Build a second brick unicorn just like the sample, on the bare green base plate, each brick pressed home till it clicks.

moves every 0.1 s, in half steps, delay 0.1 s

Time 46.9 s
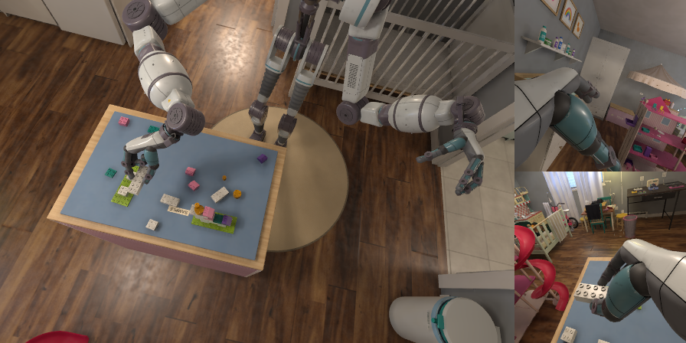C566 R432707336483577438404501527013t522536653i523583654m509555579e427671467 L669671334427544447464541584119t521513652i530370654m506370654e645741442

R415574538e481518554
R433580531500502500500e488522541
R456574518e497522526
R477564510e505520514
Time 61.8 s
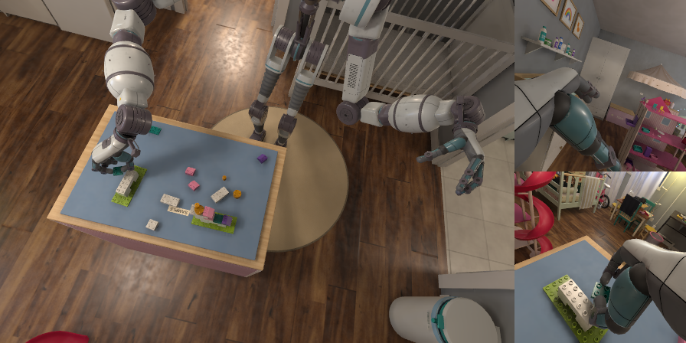C566 R407732350502598482401500488013t525534634i526580636m509555581e420663475 L669671334427544447464541584119t521513652i530370654m506370654e645741442

R523502492502540500500
R523506492502538500500e531508447
R519508492502534500500e527506451
R516508494502528500500e526506459
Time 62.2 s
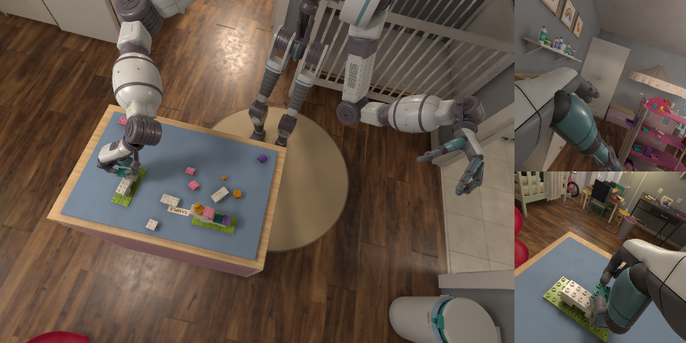C566 R411732348498598483401500513013t525534634i526580636m509555581e424665468 L669671334427544447464541584119t521513652i530370654m506370654e645741442

R512516497502520500500e521510470
R508514497502512500500t499502499i500498499m500500501
R504514500502506500500m500500502
Rm500500503
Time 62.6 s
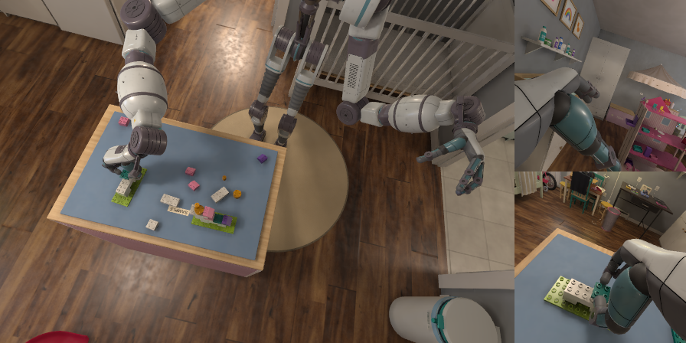C566 R414734347495599484404500528013t524534634i526580636m509555581e429667461 L669671334427544447464541584119t521513652i530370654m506370654e645741442

hold
hold
R498504500496504500500
R498508500492506503500
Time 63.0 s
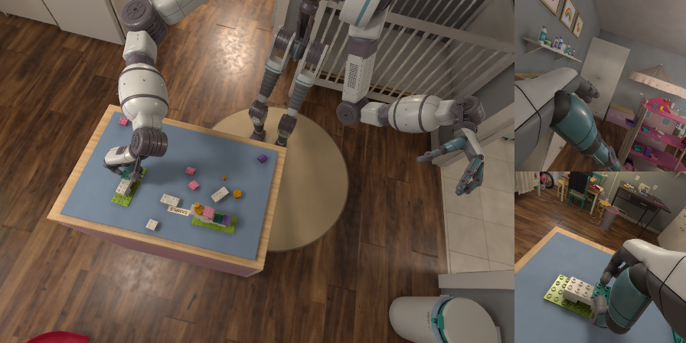C566 R414735347495599485404500528013t524534634i526580636m509555584e429667461 L669671334427544447464541584119t521513652i530370654m506370654e645741442

R498510500490506503500
R498508500492504503500
R498506498494502501500
R500508498
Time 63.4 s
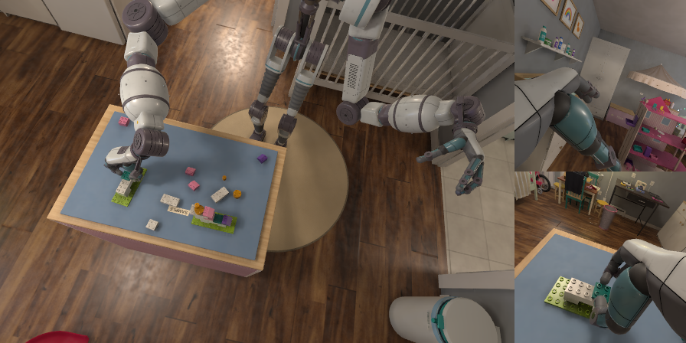C566 R413737347493598479405500532013t524534634i526580636m509555584e429669462 L669671334427544447464541584119t521513652i530370654m506370654e645741442

R500508500
R502508500
R500508500
R500508500
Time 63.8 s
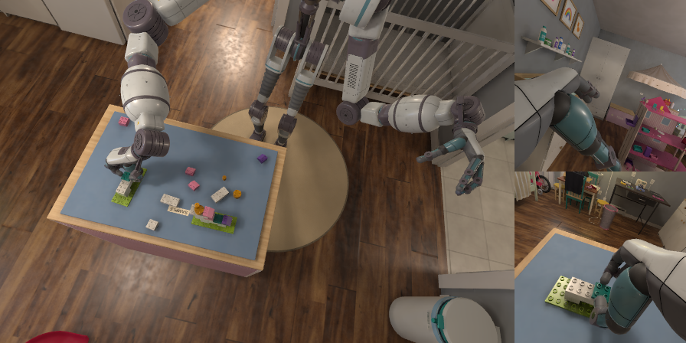C566 R413738347493597478405500532013t524534633i526580636m509555584e429670462 L669671334427544447464541584119t521513652i530370654m506370654e645741442

hold
hold
Rt501502499
Ri501496499
R500506500t501504498i501494498
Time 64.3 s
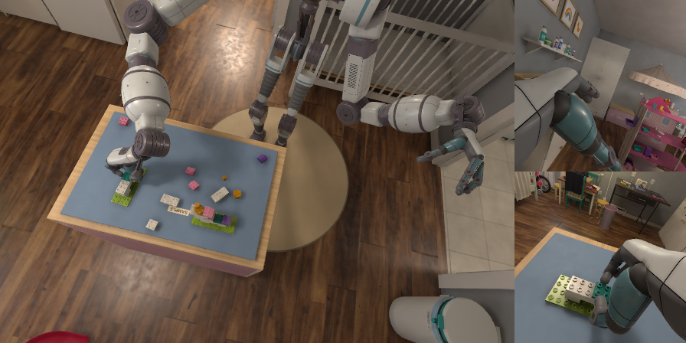C566 R413739347493597478405500532013t524534633i526580635m509555584e429670462 L670671334427544447464541584119t521513652i530370654m506370654e645741442

R500508500t501510496i501489496
R500512500t502516494i503484493m500500498
R500518500t502518493i503482492m500500497
R500522500m500500496
R500524498m500501497
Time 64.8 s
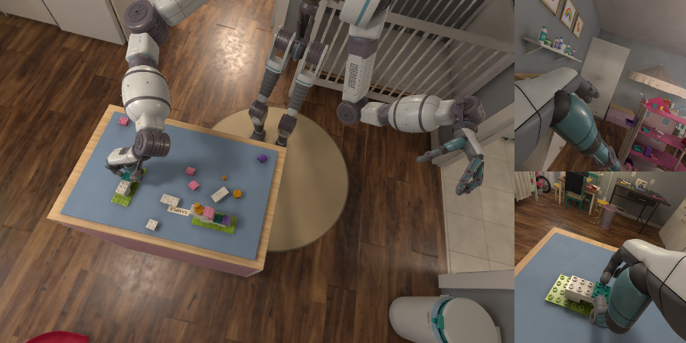C566 R413739347493597478405500532013t524534633i526580635m509555582e430671462 L670671334427544447464541584119t521513652i530370654m506370654e645741442

R500526498
R500528500
hold
hold
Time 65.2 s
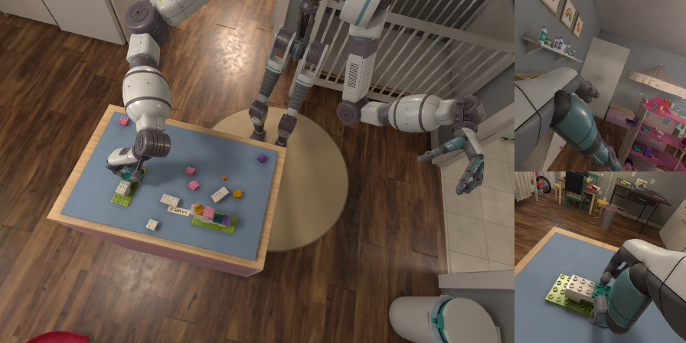C566 R413740347493597478405500532013t525534633i526581635m509556580e430671462 L670671334427544447464541584119t521513652i530370654m506370654e645741442

hold
R498512500t501509497i502490496
R500500500500500500500t500500501i500499500
R500498500t500499500i500501500
hold
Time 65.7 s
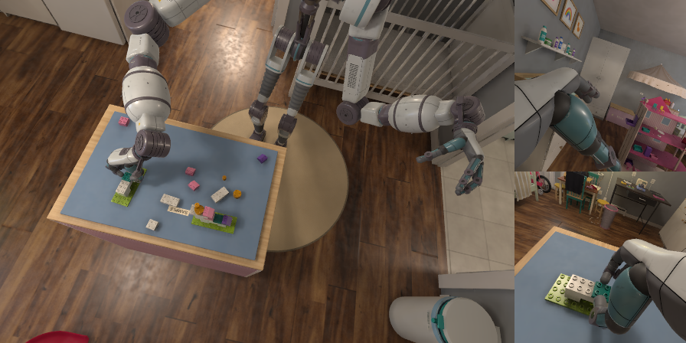C566 R413739347493597478405500532014t525534633i526581635m509556580e429671463 L669671334427544447464541584119t521513652i530370654m506370654e645741442

Rt500498500i500502500
R500498500t500498500
R500490500t500495500i499506500m500499503
R500480500t500492502i499509500m500499507e496484498
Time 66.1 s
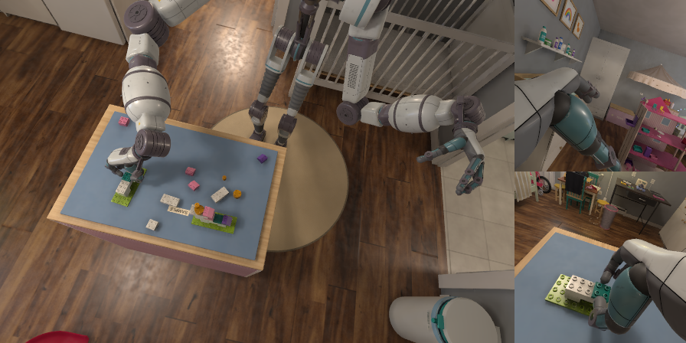C566 R413739347493597478405500532018t525531633i526584635m509556580e429671463 L669671334427544447464541584119t521513652i530370654m506370654e645741442

R500468500t498490506i498511503m500498509e492480499
R502456502t497492507i498508505m500500507e490478501
R513446505500498500500t498496503m500500506e487480507
R525428508496494500500t500499501e481474516
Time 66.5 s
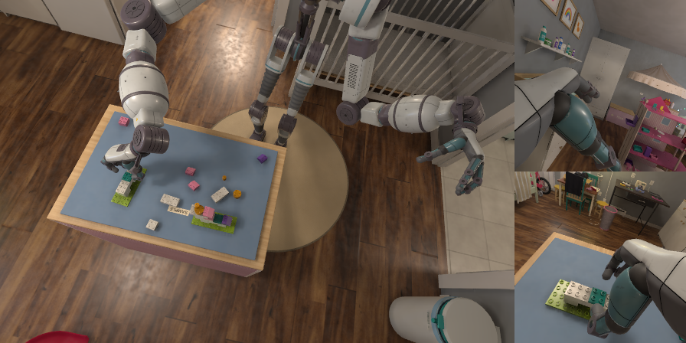C566 R414732347493597478405500532033t523521639i524595640m509554589e428668463 L669671334427544447464541584119t521513652i530370654m506370654e645741442

R546430516494488503500e478478524
R562438522494484503500m500500501e479484530
R577446523492482501500e481488530
R579450525492480501500e481490530
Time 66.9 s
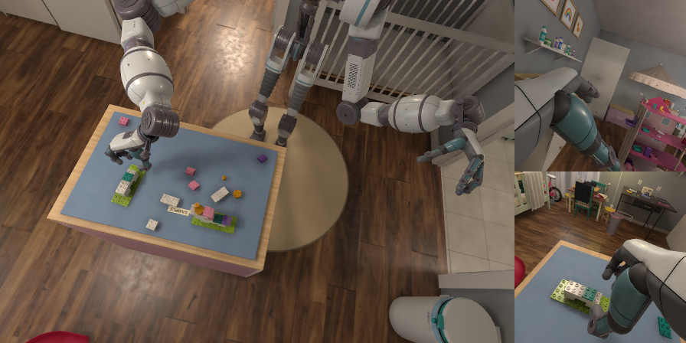C566 R426716351493596471403500522034t523521639i523596640m509554593e423663469 L669671334427544447464541584119t521513652i530370654m506370654e645741442

R583458526490478501500e483494528
R583464526490478501500e486496525
R575468523492482501500e490496519
R564476518494484499500e493498513
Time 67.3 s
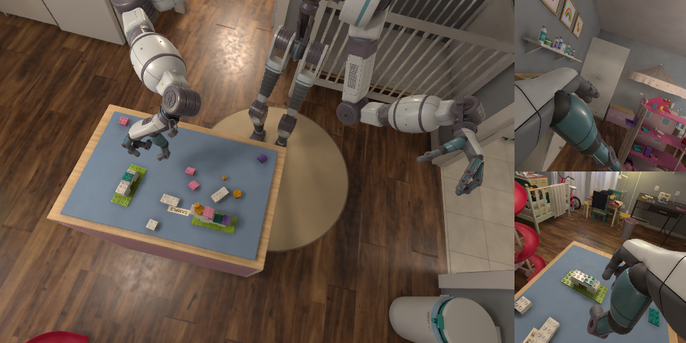C566 R442707356496593464400499508034t523521639i523595640m509554593e419661475 L669671334427544447464541584119t521513652i530370654m506370654e645741442

R548488513496488498500e495502509
R531490509496492498500e497500508
R517494504
R506498501500498500500
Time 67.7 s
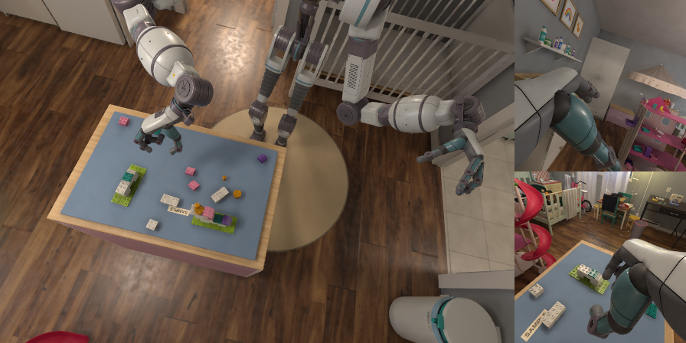C566 R449705358499592461400500502034t523521639i523595640m509554593e419661476 L669671334427544447464541584119t521513652i530370654m506370654e645741442

hold
hold
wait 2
Rt500499501i499502502
Rt501493507i498509509
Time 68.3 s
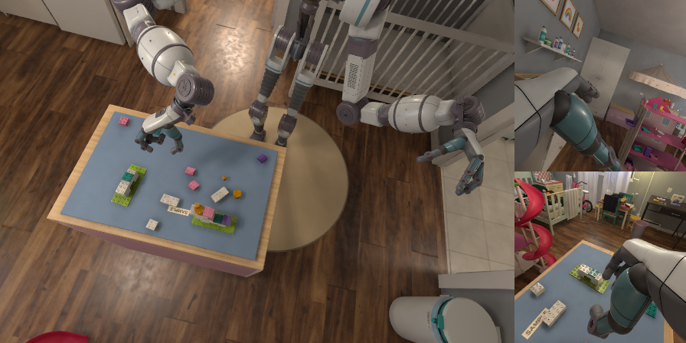C566 R450705358499592462400500502034t523521639i523596641m509554593e419661476 L669671334427544447464541584119t521513652i530370654m506370654e645741442

Rt501482513i498521513
Rt497473511i499527509
Rt497475504i501521502
Rt500487500i501510499
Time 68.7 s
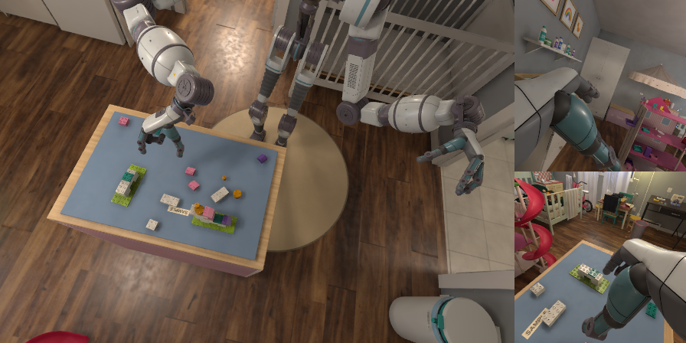C566 R450705358499592462400500502072t522496653i521624654m509554593e419661476 L669671334427544447464541584119t521513652i530370654m506370654e645741442

Rt500494499
hold
hold
R521506506498494500500t500508501i500497501
R544510514494488499500t500512501i500494502
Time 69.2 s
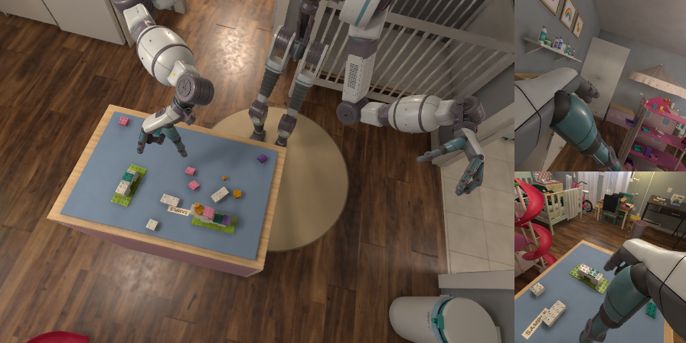C566 R450705358499592461400500502084t521487652i522630653m509554593e419662476 L669671334427544447464541584119t521513652i530370654m506370654e645741442

R573518523490482499500t500513501i500491502
R591520529488478499500t500511500i500490501e500520518
R601526530486474499500t500510500i500490500e502522516
R601524530486474497500t500510500i500490500e502524516
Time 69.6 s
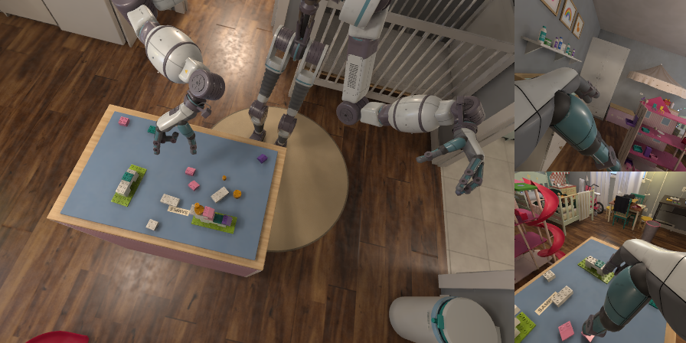C566 R463708362504590456400500490064t522502653i522619655m509554593e419665479 L669671334427544447464541584119t521513652i530370654m506370654e645741442

R602530532488474497500t500511500i500490500e505530514
R601526530487474495500t500511500i500490500e507530511
R601530530487474495500t500509500i500490500e509532511
R599532529487474495500t500502500i500490500e511534509
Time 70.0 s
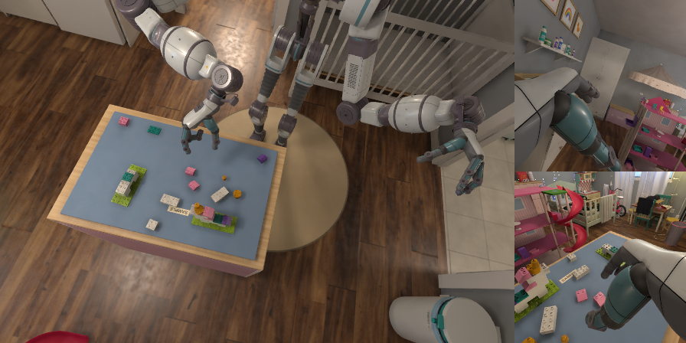C566 R486713369515584449404500471042t522517653i522604655m509554593e420672482 L669671334427544447464541584119t521513652i530370654m506370654e645741442

R599532529487472495500t500501500i500496500e511536509
R599532529487474493500t500501500i500496500e513536509
R597536531487474493500t500505499i500494499m500500499e515540509
R597536529487474493500t499500500i500499500m500500501e517538506
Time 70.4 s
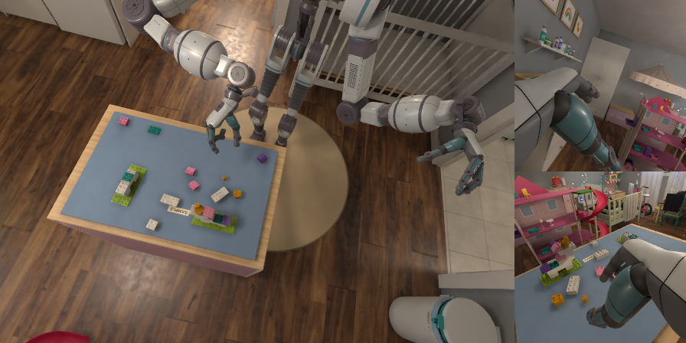C566 R505719375526580446410499456036t522519653i522597655m509554593e422678482 L669671334427544447464541584119t521513652i530370654m506370654e645741442

R595546529489474491500t499500500i500501500e519544506
R591546525491476491500t500499500m500500501e521542506
R576548521493480493500e521540508
R558544516493484495500e517532510
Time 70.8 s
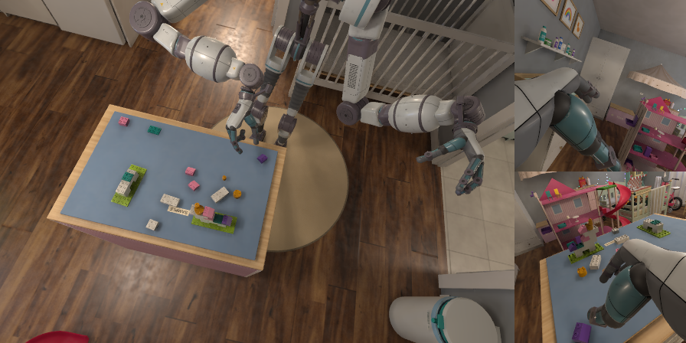C566 R527728381541573446420500439034t521520653i522596655m509554593e428688483 L669671334427544447464541584119t521513652i530370654m506370654e645741442

R537542512496488496500e511524511
R519534506e507518509
R506518501498498498500e503508506
hold
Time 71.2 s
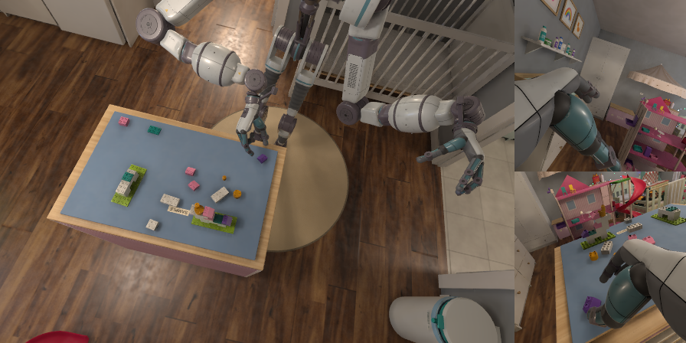C566 R534734383546571447424500434034t522520653i522596655m509554593e430692485 L669671334427544447464541584119t521513652i530370654m506370654e645741442

hold
hold
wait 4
R507510491t500503500i500496500
R514524483t500505500i500495500
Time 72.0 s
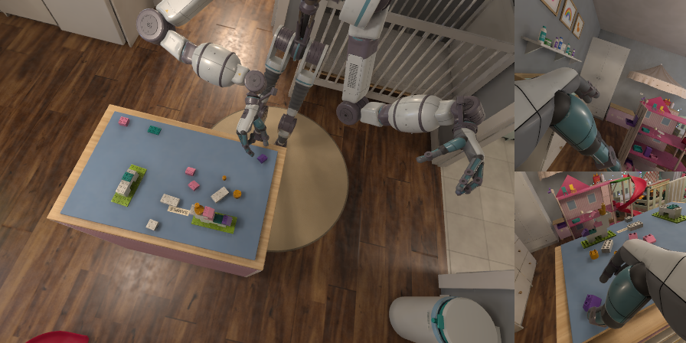C566 R534735383546571446425500434034t522521653i522596655m509554593e430692485 L669671334427544447464541584119t521513652i530370654m506370654e645741442

R522534476502498500500i500495500
R522536474t500502500m500500499
R520530478t500509499i501490498m500500497e520514478
R515524487t500501500i500499500m499500500
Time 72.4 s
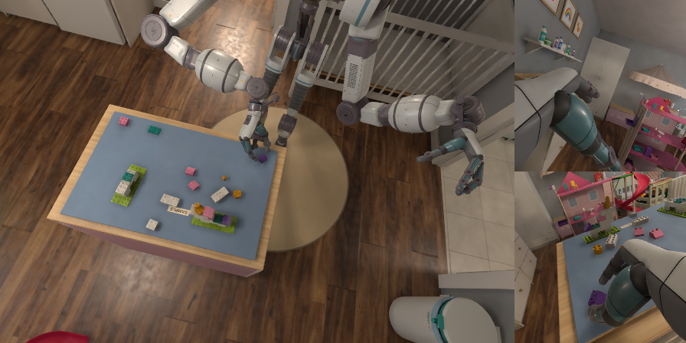C566 R538741379547571447425500434027t522525653i522590655m509554593e434696482 L669671334427544447464541584119t521513652i530370654m506370654e645741442

R507510491t500503500i500496500m499500500
R502504498t499497501i499504501m500500501
Rt500498500
Rt500498500
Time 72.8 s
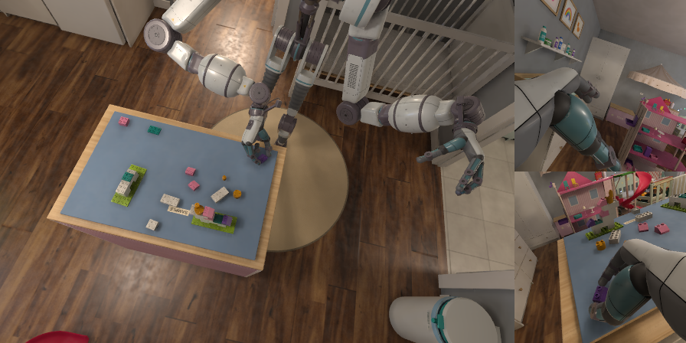C566 R540744377547571447425500434023t521527653i522588655m508554592e436697480 L669671334427544447464541584119t521513652i530370654m506370654e645741442

Rt500502500i500497500
Rt500505500i501494500
Ri501494500
Rt500504500i501494500
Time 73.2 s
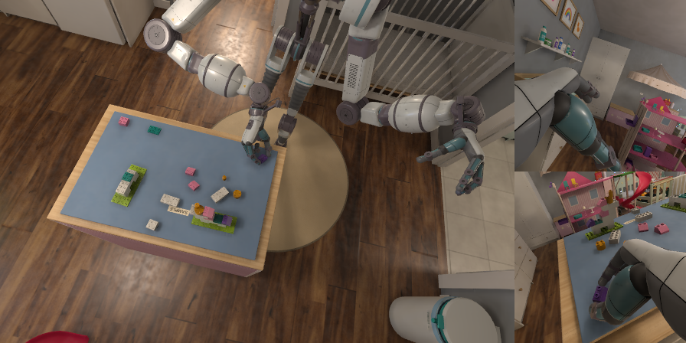C566 R540744377547571447425500434019t521530653i523585655m509554592e436697480 L669671334427544447464541584119t521513652i530370654m506370654e645741442

Rt500504500i501494500
Ri501494500
Rt500502500i500497499
Rt500506499i500493498m500500497
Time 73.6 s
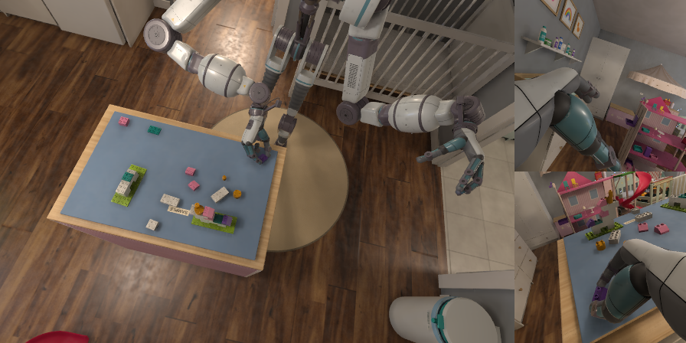C566 R540744377547571447425500434015t521532653i524580655m509554592e436697480 L669671334427544447464541584119t521513652i530370654m506370654e645741442

Rt501511497i501489496m500499496
Rt501512497m500500496
Rt501513497i502488497m500500496
Rm500500496
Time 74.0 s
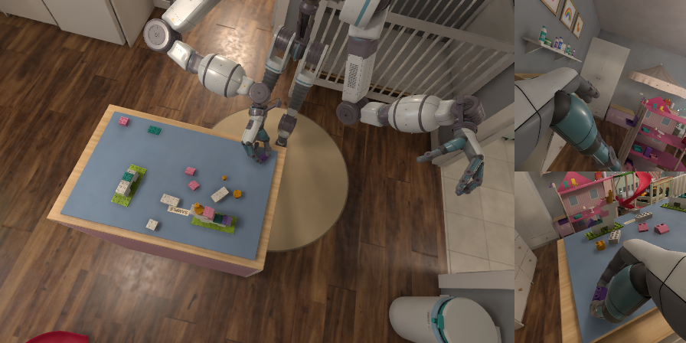C566 R540744377547571447425500434014t521533653i523579654m509554588e436697480 L669671334427544447464541584119t521513652i530370654m506370654e645741442

Rm500500496
Rm500500496
hold
R500492500m500500496
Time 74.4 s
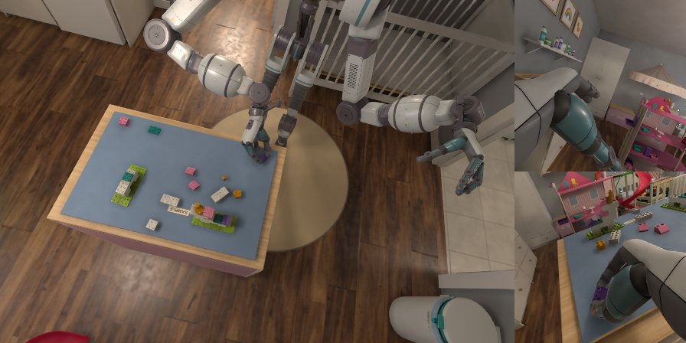C566 R540744377547571447425500434014t521533653i524579655m509554583e436697480 L669671334427544447464541584119t521513652i530370654m506370654e645741442

R496480500
R482468498500504500500
R463462496500508500500m500502498e482476502
R435464490500516500500e473470513
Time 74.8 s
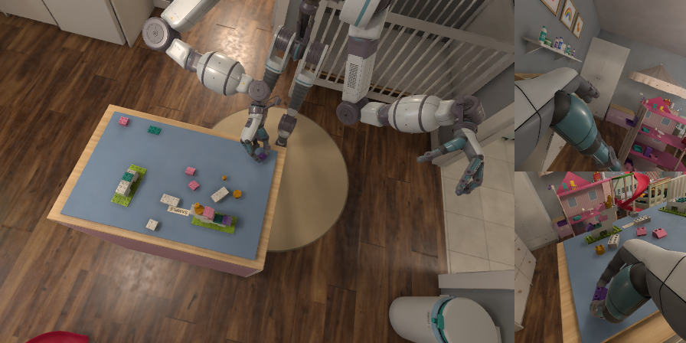C566 R536738377546571446423500436014t521533653i523579655m509555579e434695480 L669671334427544447464541584119t521513652i530370654m506370654e645741442

R410468487500522500500e470470523
R398474484500524500500e469472529
R396480484500524500500e471474529
R394482482500526500500e475476529
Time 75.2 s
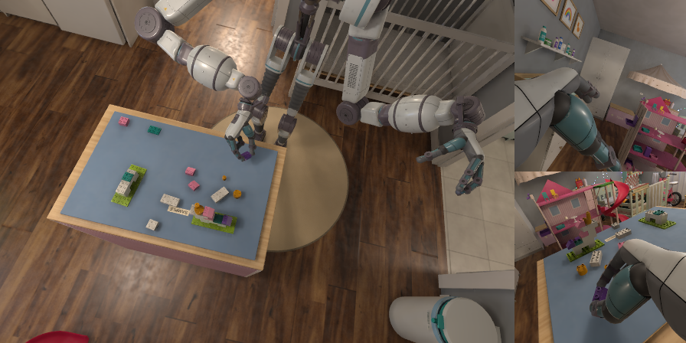C566 R516733373537571440414501449015t521533653i523579655m509556578e427689485 L669671334427544447464541584119t521513652i530370654m506370654e645741442

R396482484500526500500e476476526
R396484484500526500500e480476524
R394488484500526500500e482478522
R396486482500526500500e484480520
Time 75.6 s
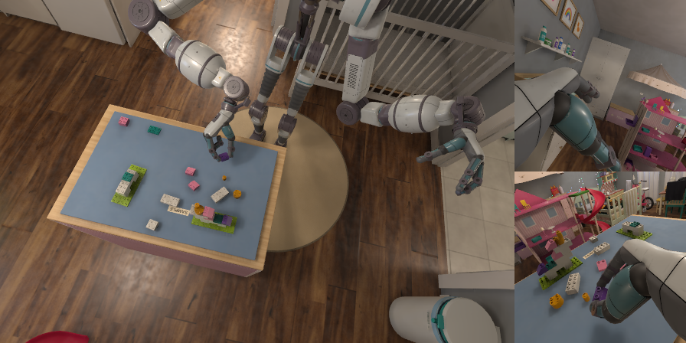C566 R494730369526571434406501465015t521533653i523579655m509556578e423684491 L669671334427544447464541584119t521513652i530370654m506370654e645741442

R396488482502526502500e485482515
R396488482500526502500e487482513
R394490482500526500500e487482511
R396492484500526500500e489484509
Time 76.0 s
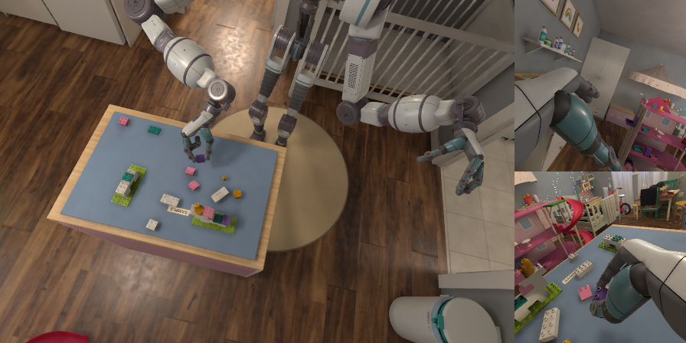C566 R472728365514571431402501482015t521533653i523579655m509556578e420680494 L669671334427544447464541584119t521513652i530370654m506370654e645741442

R396490482500526500500e492486505
R394490482500526502500e494486503
R394494482500526500500e494490501
R396496482500526500500e496492496
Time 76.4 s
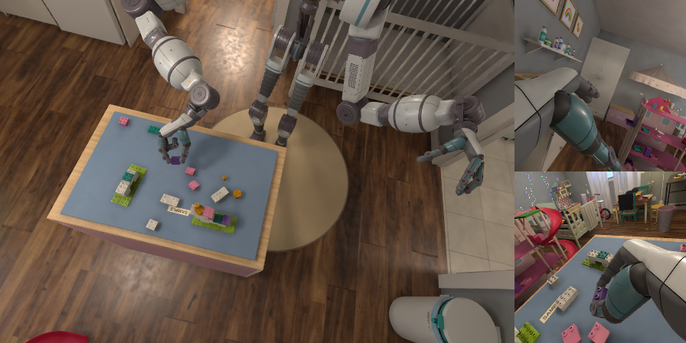C566 R450726361501571430400501500015t521533653i523579655m509556578e418677495 L669671334427544447464541584119t521513652i530370654m506370654e645741442

R396496480500526500500e497492492
R396496480500524502500e501492488
R398500482500524500500e503494486
R410504485500522500500t502513497i501489497e503498486
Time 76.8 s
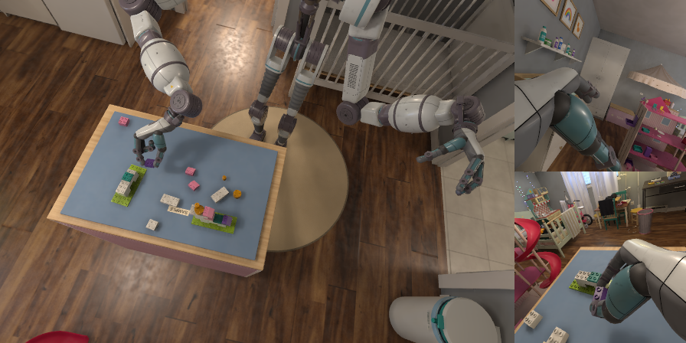C566 R431726358491572431401501515015t521533653i523579655m509556578e418676494 L669671334427544447464541584119t521513652i530370654m506370654e645741442

R426506487500520500500e504500483
R449512491500514502500
R467510493500508502500
R486510497
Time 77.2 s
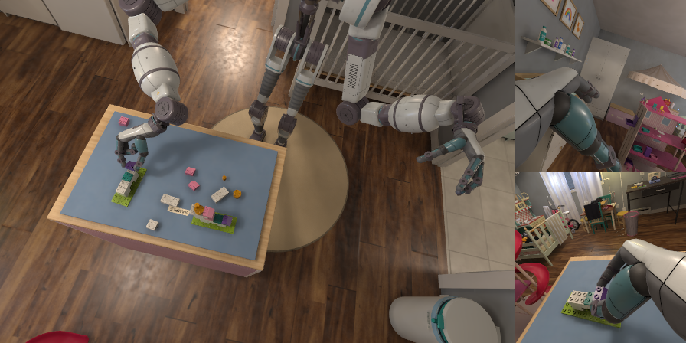C566 R417727355483572432404501526014t521533653i523579655m509556578e418675491 L669671334427544447464541584119t521513652i530370654m506370654e645741442

R496504500500502500500
hold
hold
hold
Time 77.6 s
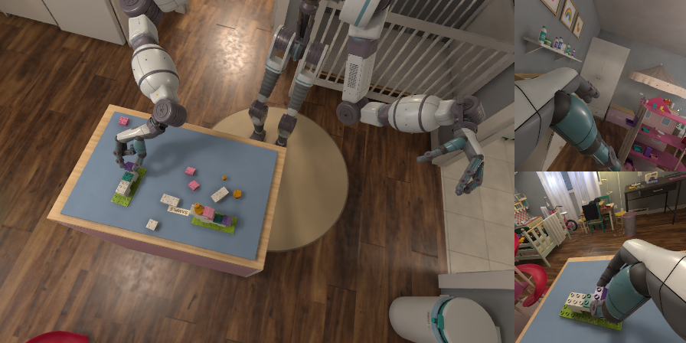C566 R416729355482572433404501528014t521533653i523579655m509556578e419676491 L669671334427544447464541584119t521513652i530370654m506370654e645741442

hold
R500504500500502502500
R498510500498504502500
R498512500
R498510498
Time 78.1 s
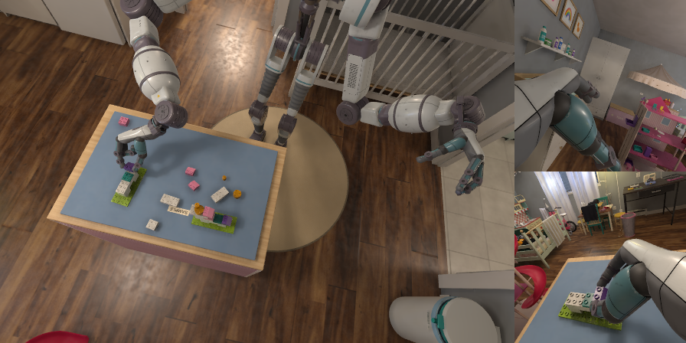C566 R416730355480571433404501529014t521533653i523579655m509556578e420677490 L669671334427544447464541584119t521513652i530370654m506370654e645741442

R498510498500502500500
R498514498
R498512498
R500508498
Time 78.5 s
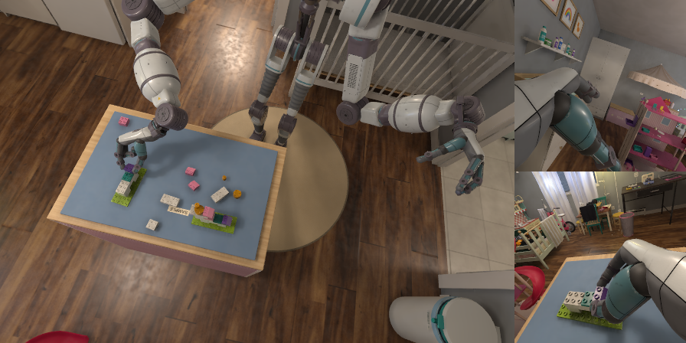C566 R415732354479571433405501530014t521533653i523579655m509556578e420678490 L669671334427544447464541584119t521513652i530370654m506370654e645741442

R502508500
R502508500
hold
hold
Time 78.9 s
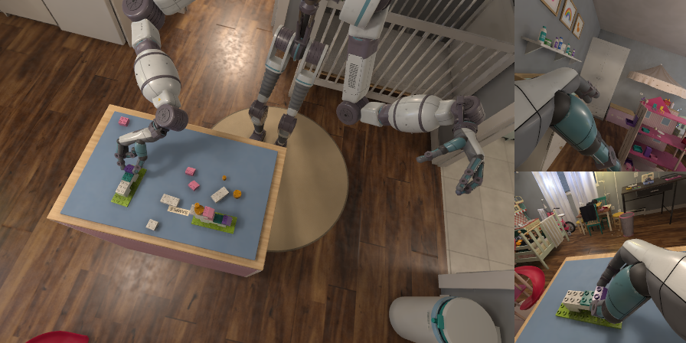C566 R415733355479571433405501530014t522533653i523580655m509556578e421679489 L669671334427544447464541584119t521513652i530370654m506370654e645741442

R500506500
hold
Rt502515497i502486497m500500501
R500506498t502520495i503481495
